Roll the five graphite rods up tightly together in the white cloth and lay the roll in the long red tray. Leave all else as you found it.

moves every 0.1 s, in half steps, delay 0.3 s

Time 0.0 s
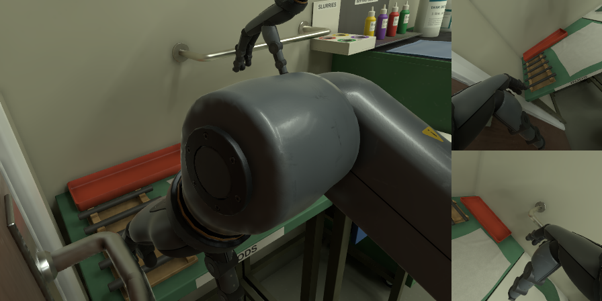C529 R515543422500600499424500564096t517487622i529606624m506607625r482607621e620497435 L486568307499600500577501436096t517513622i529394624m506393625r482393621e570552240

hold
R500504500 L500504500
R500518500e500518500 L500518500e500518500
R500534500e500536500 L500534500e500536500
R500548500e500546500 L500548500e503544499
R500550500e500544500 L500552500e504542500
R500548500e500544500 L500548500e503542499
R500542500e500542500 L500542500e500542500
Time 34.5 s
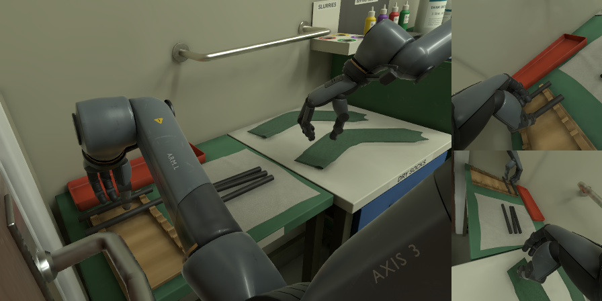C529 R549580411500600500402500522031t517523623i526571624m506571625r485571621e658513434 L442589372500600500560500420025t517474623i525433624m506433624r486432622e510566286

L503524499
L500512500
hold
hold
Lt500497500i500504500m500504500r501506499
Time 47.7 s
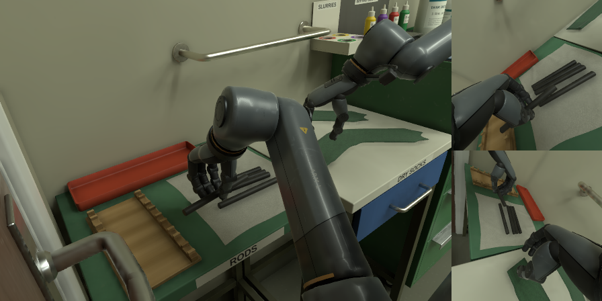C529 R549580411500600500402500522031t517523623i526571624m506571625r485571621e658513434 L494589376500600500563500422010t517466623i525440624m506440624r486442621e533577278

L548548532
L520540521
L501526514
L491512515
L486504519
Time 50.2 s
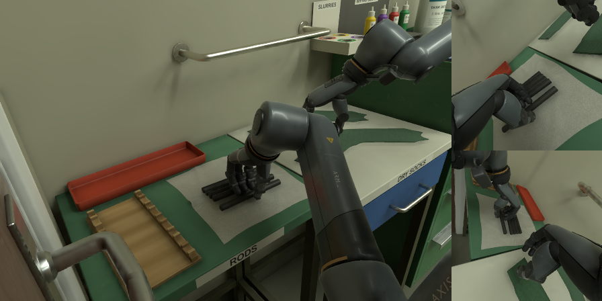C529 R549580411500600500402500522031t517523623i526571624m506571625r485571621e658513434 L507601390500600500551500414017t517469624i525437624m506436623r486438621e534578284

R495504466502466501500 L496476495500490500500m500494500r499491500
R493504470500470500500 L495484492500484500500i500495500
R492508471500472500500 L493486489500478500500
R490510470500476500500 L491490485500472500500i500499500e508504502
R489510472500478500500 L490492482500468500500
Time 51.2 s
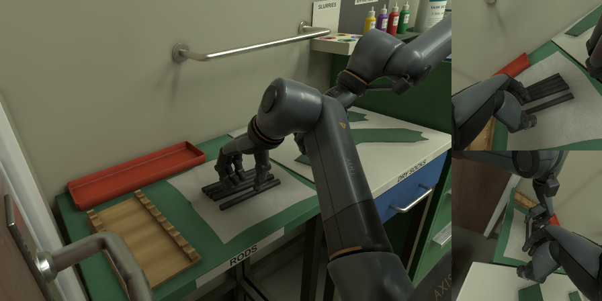C529 R545583396499600502403499476031t517523623i526571624m506571625r485571621e651514436 L504592384500600501576500435032t517477624i526430624m506429624r485429621e537579287

R481516481 L489500479500468500500e494498499
R478520482 L490500478500470500500
R479522485e471518501 L491500476499470502500
R478524486e471520498 L492500474497468501500e499500502
R477522488 L492502471498468499500e488496497
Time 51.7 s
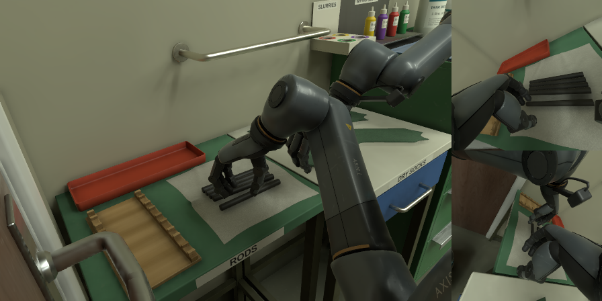C529 R540588391499600502404500472031t517523623i526571624m506571625r485571621e643521436 L501591378500600501593500464032t517477624i526430624m506429624r485429621e539580288

R484514492 L492502471500468500500e495498497
L493502470500466500500e508504502
L494502468500466500500
L495504466500466500500
L495506466498464499500
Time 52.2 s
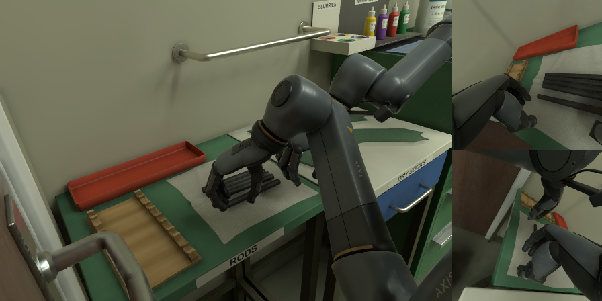C529 R535592388499600502404500472031t517523623i526571624m506571625r485571621e637525436 L499592370500600500600500494032t517477624i526430624m506429624r485429621e539580288

L494506468497466501500
L495506478499480502500
L498502492500492500500
hold
hold
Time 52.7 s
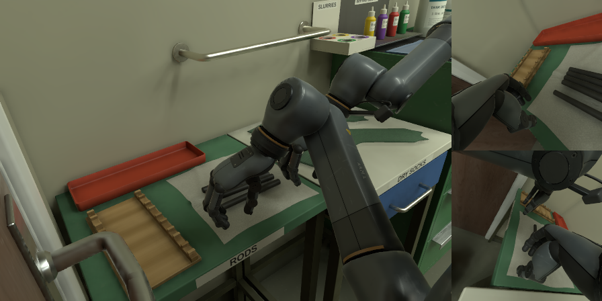C529 R535592388499600502404499472031t517523623i526571624m506571625r485571621e637525436 L497593362500600500597500522032t517477624i526430624m506429624r485429621e544581288

R502512497 L500516504
R505524491500502500500 L497532505
R504530493500504500500 L497536505500498500500
R502528497 L498530503
R501526498 L500526500
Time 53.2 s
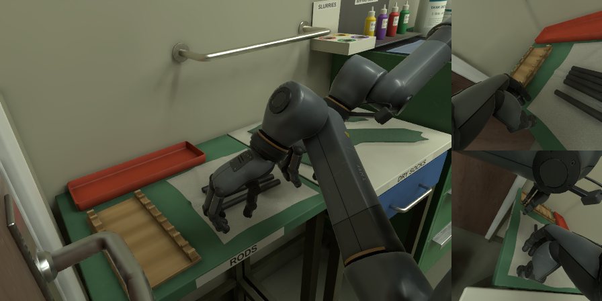C529 R536594388499600502404499472031t517523623i526571624m506571625r485571621e637526436 L497595362500600500597500523032t517477624i526430624m506429624r485429621e544581288

R501524498 L501524498
R501516498 L501516498
hold
R499500502
Li500499500
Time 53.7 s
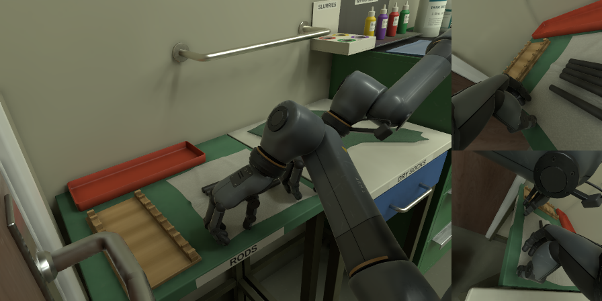C529 R536601387499600502403499474031t517523623i526571624m506571625r485571621e638531434 L497602363500600500597500524032t517477623i526430624m506429624r485429621e546581287

Li500499501m500500501
R500504500
R500508500 Lt500501500
R499508502
hold
Ri500501501 Li500498500
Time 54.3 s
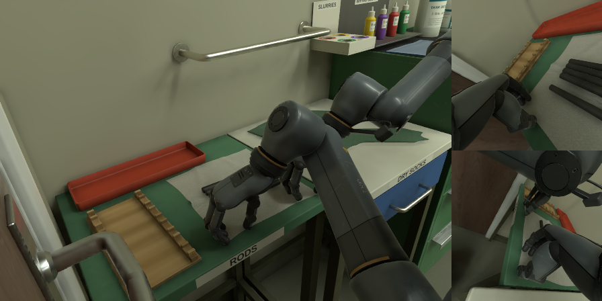C529 R536601387498600502403499474031t517523623i526570624m506571625r485571621e638532434 L497602363499600501597501524032t517477623i526430625m506429625r485429621e546581287

hold
Rt500502500i500499500m500498500r500497500 Lt500497500i500501500m500503500r500503500
R497508501t500505499i500498499r501494500 L502506501t500495500i500503500m500502500r501507500
R496508500t501514497i499493499m500496499 L503506502t501486497i499508498m500504499
R496508500t502525493i499487497m500493498r500496500 L505506503t502474492i499515496m500507497r500505500
R496508500t503531488i499482495m500490497r500497500 L506506501t504469487i499518494m500510496r500503500
R496506500t503524490i499485495m500491497r500496500 L506504501t503477490i499514496m500509498r500503500
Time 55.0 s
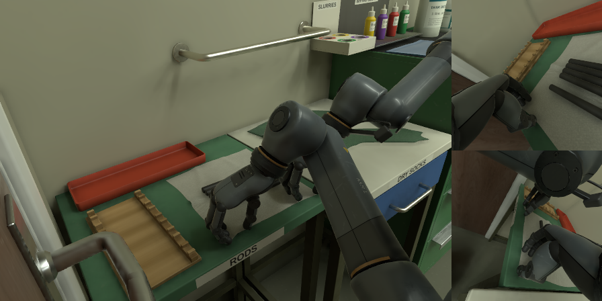C529 R536601387498600502403499474027t517525623i525568624m506569625r486567621e638532434 L497602363499600500597501524028t517475623i526431625m506431625r486433621e546581287

R496502500t501511495i499491497m500493498r500495500 L506500501t502487494i499510497m500507499r500504500
R496502500i499491497r500495500 L506500501
R494504499t499486507i500504503m500502503 L506502501t502487495i499513496m500504500r500504500
R494504499t499487507i500503503m500501504 L506502501t503486494i499514495m500505500r500504500
R494504499t500492506i500502503m500500503r500496500 L506502501t503488495i499513495r500504500
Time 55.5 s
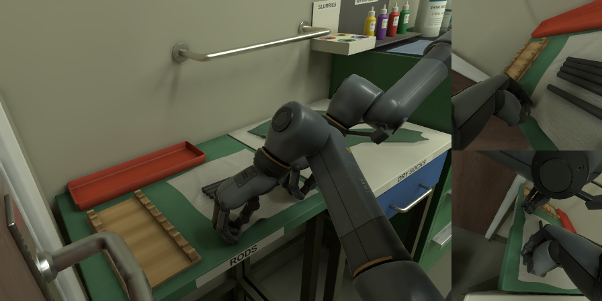C529 R534602386499600502403499474000t518549616i524557622m506557621r486561621e636533434 L498603363500600500597500524000t518451616i524443622m506443621r486439621e547581287

R494506499t500500502i500501502m500497501r501494500 Lt500511507i500498502m500499503r500505500
R496506500t500502501i500498501m500495500 L503504502t500510506i500499502m500501502r501506500
R497508501t500504500i500496500m500495500r501494500 L503504502t500506505i500501502m500502502r501506500
Rt500505500i500496500m500495500r501494500 Lt500499502i500503501m500504501r501506499
Rt500505500i500495500m500495500 Lt500496500i500505500m500505500
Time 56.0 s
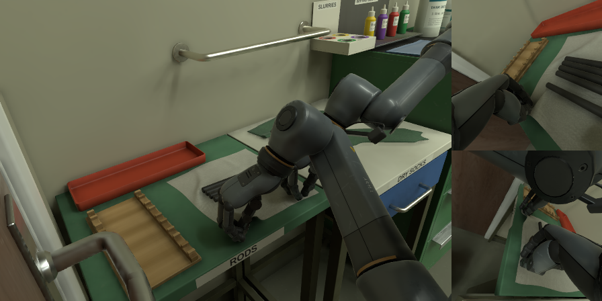C529 R533601386499600502403499474000t517540623i524556624m506556625r487554621e634533434 L500602363500600500597500524000t517455621i524443624m506445624r487445621e547581287

R499508502t500505500i500495500m500495500 L499506502t500495500i499506500m500506500
R500500504t501508497i500496498m500497498 L495498504i499507499e489498503
R500490507t503523491i499487495m500493496 L491488506t501491497i500506498m500503499
R499480509t505535483i498480491m500489494 L489478510t503475490i499514494m500507496
R499474506t506538480i498477489m500488493 L491474511t505463482i498521490m500511493
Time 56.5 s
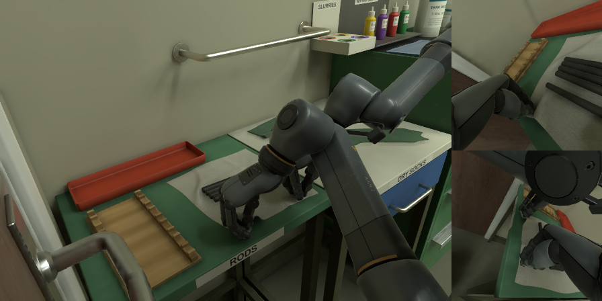C529 R532601385499600502403499474000t516542625i524552625m506550626r487548621e634533434 L500602364500600501597500524000t517458625i524447626m506451625r487452621e547581287

R500472504 L489474510t506460479i498522489m500512493
R500476504m500487493 L490478508
R500486504t502496500i500500499m500500499r500504500 L494486506t507462480
R499494502 Lt501503500i500500499m500498500r500496500
hold
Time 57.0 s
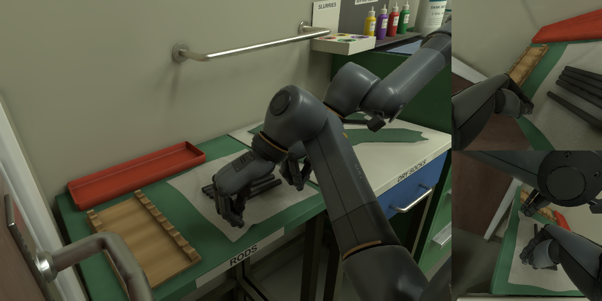C529 R532595388499600502403499474000t515546623i524551625m506551625r487548621e635528435 L497596366500600500597500524000t515455624i524449625m506451625r487452621e544580292

Rt502513495i499492497m500496498 Li500501499m500499499
Rt503518493i499489496m500495497
Rt502509497i500494498m500498499 Lt501495498i500504499m500501499
Rt501501500i500499500m500499500 Lt501496499i500503499m500500499
Rt501501499m500499500 Lt500498499i500502499m500499500
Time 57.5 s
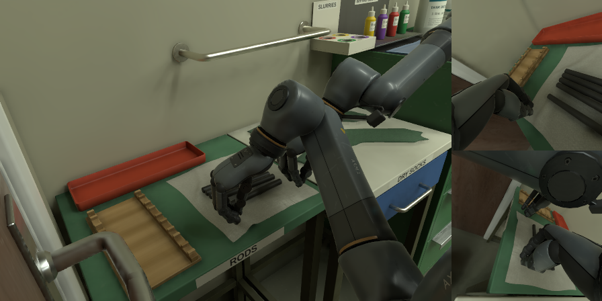C529 R532594388499600502403499474000t516544623i524552625m506551624r487551621e635528435 L497595367500600500597500524000t516458624i524447625m506450624r487448621e543580292

Rt501501499m500499500
Rt500501499 Lm500501500
Rt500503499i500498499 Lt501497499i500503499m500501500
hold
hold
Rt501503499 Lt500497499
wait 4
Li500502500
Rm500499499
Lt500498499
Li500502499
hold
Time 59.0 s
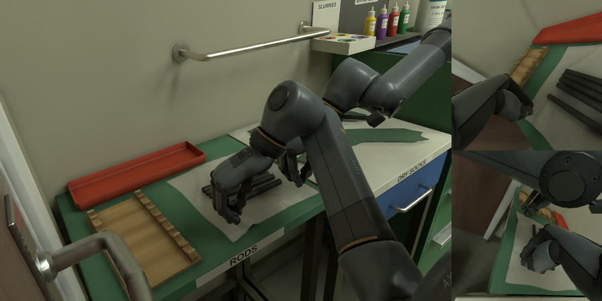C529 R532594388499600502403499474000t516542623i524552625m506551625r487551621e635528435 L497595367500600500597500524000t516458623i524447625m506449624r487448621e543580292

hold
Lt500497499i500502499
hold
R503502499t500500499i500501500m500502500r500503500 L499500497t500500499i500499500m500498500r500498501
R508502498t500490500i501511501m500509500r499511500 L501502494t500510500i501490501m500489501r499491501
R511502497t500480501i502517501m500522503r499515500 L502504492t500520500i501484501m500483501r498481501
R511502497t500479501i502519500m500515500r498518500 L504504493t500521500i502481500m500482500r499484500
R510504499m500512499r499512500 L504502493t500514500m500487499r499491499
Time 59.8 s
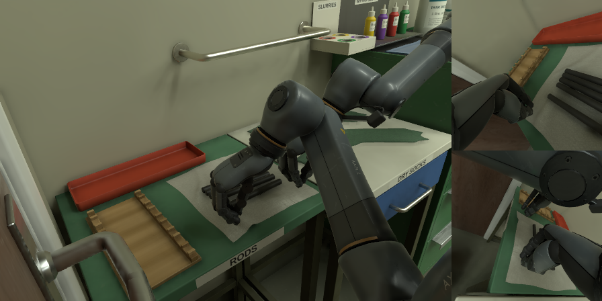C529 R533594388499600502403499474000t516541623i524553625m506552624r487553621e635528435 L497595366500600500597500524000t516459623i524446625m506448624r487447621e543580292

R512504500 L504502493t500506500r499494499
R510502499t501498500 Lm500497500
Rt501500500
Lt501499500i500501499
Rt500501500i500499499
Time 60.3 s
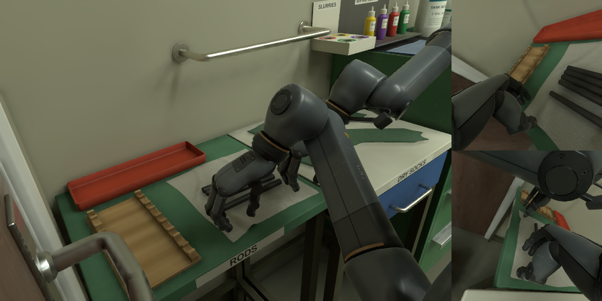C529 R536595387499600502403499474037t516520623i526574625m506572624r485573621e637528435 L498596365500600500597500524037t516480623i526426625m506427624r485428621e545581290

Li500501500
Ri500499500 L501500498
hold
R496506500499500502500 L502506504498500503500
R491516504499500506500 L505516510498500508500
R491522504 L504520512498500508500
R493522503 L502522508
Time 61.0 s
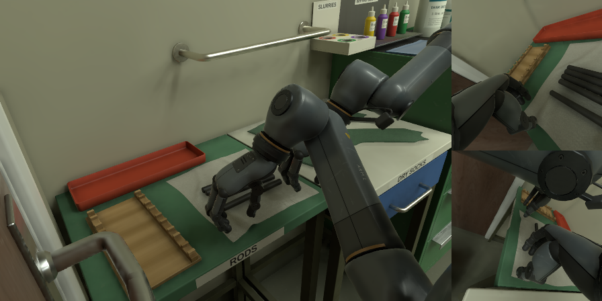C529 R536596387498600502403499474036t517520624i526573625m506573624r485573621e638529435 L498596365499600500597501524036t517479623i526427625m506427624r485427621e545581290

R497522501499500502500 L501522503501500503500
R500520500 L500522500
R501514498 L500514500
hold
Rt502500500 L500510500t500501501
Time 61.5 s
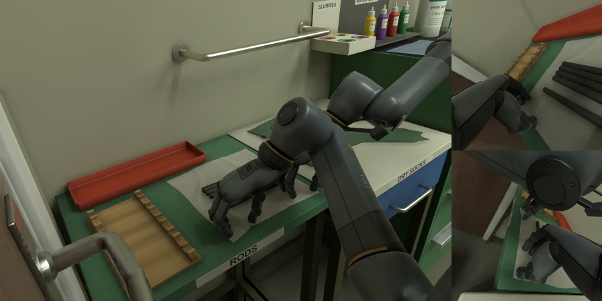C529 R534601388495600501404496474036t516520623i526573625m506573624r485573621e638533433 L499602366495600499597505524036t517479623i526427625m506427624r485427621e545581289

hold
Ri500499500r500499500 L498510499t500502501i500501500
R500510500t502501500r500496500 L500510500t500501501r500504500
R497510501t502507499i500496499m500498499r501494500 L502510501t501495499i500504499m500502499r501506500
R496510500t502516497i499491498m500496499 L503510499t501486497i499509498m500505499r501506500
R493510500t503528493i499485496m500492498 L503510499t503475492i499515496m500508498
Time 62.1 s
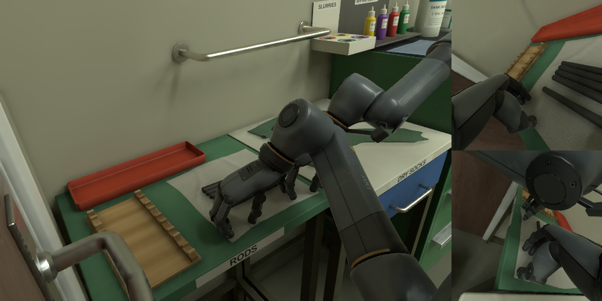C529 R534601388495600501404496474036t516520623i526572625m506573624r485572621e638533433 L499602367495600500597505524035t517478623i526428625m506427624r485427621e546581289

R493508500t503524493i499487496m500493498r500498500 L502508501t502477493i499513497m500508498r500502500
R495506501t503523491i499485495m500490498r500496500 L503504502t503478491i499513496m500509498r500503500
R497502498i499489497m500492499r500495500 L506502501t502485494i499510497m500508499r500505500
R497502498t502513494i499489497m500493499r500495500e492496502 L508502502i499510497m500507499r500505500
R496502500t502511496i499488497m500494499r500495500 L506502501t502488495i499512496m500505499r500505500
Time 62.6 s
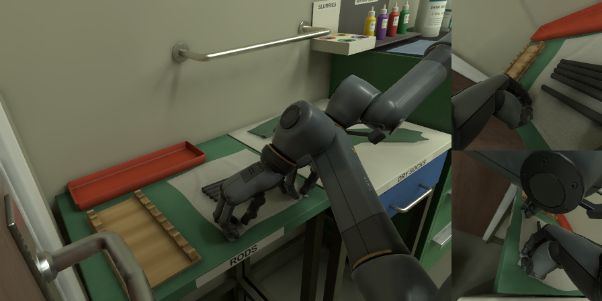C529 R532602387496600501404496474000t518545617i525558621m506565622r486566621e637534433 L500603367495600499597505524000t519454617i525443621m506436622r486434621e546581289

R496502500m500495499r500495500 L503502502t502488495i499513496m500504500r500505500
R496504500t503512495i499486495m500495499r500495500 L503502502t503486494i499514495m500504500r500504500
R494504499t504513494m500495499r500496499 L506504501t503486493i499515494m500504499r500504500
R494504499t504514493i499485494m500494499r500497499 L506504501t503485492i499516493m500505498r500504500
R494504499t504515492m500494498r500498500 L506504501t503484492i499517494
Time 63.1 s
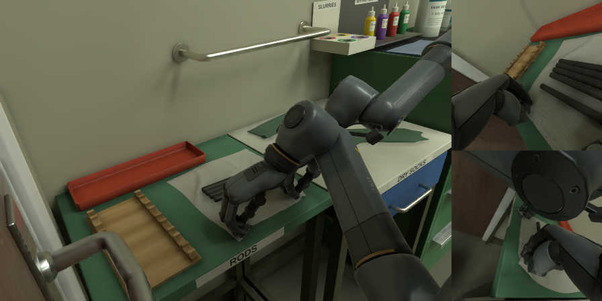C529 R531602387495600501404496474000t517551616i524556622m506556621r486559621e635533433 L501603367494600499597506524000t518450617i524443622m506444621r486440621e547581289

Rt504516492i499484494m500494498r500498500
Ri499484493m500494497r500498500 Li499517493m500505499r500501500
R499506502t505517491m500493497r500498500 Lt504483491i498518492m500506498r500502500
Rt505518491i499483493r500498500 Lt500511506i500500501m500498503r500502500
Lt500509506i500502501m500501502r500505500
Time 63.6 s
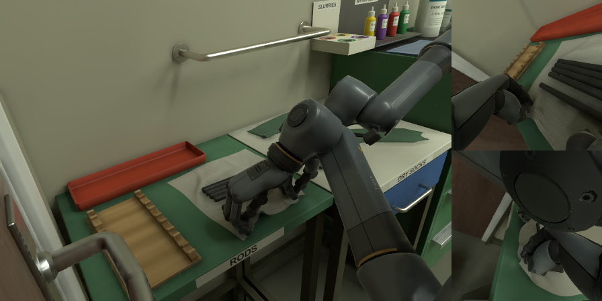C529 R530601386495600501404495474000t516550618i524554623m506555623r487553621e634534433 L503602367494600499597506524000t517449618i524444624m506445622r487446621e547581290

Rm500493497 Lt500506505i500503501m500502502r500505500
Rt505519490i499483492m500492497r500499500 Lt500500501i500505500m500504500
Lt500497501i499506500m500505500
Rr500499500 Li499507499m500506500r500501500
Rt505520489i499482492m500492496r500499500 L496508500t501495498i499507498m500503499
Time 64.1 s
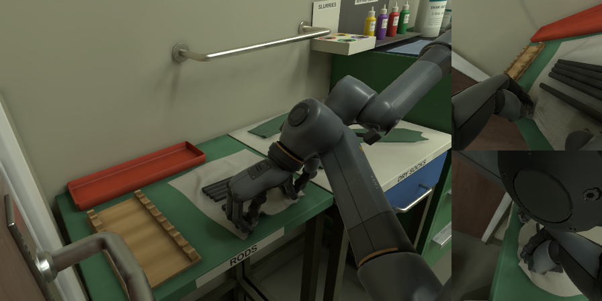C529 R530601386495600501404495474000t516550618i524553624m506554623r487552621e634534433 L503602367494600499597506524000t517456623i524444625m506446625r487451621e547581290

L490510496t503480491i499516494m500508496
L485510493t505466483i498523490m500511494
Rm500491496r500499500 L482508491t505464482i498522490m500512494
L485500493t505470485i499518492m500507495r500496501
L492490498t502496497i500500499m500493499r499485502e488498500
